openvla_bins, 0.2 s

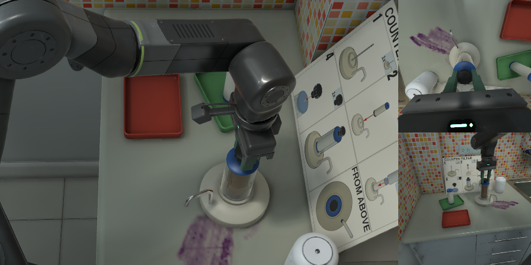R 78 38 1103, -7 52 85, -23 -84 50, 32. Camera 1122, 6 -52 -85

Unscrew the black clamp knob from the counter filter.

128 128 128 128 127 127 106
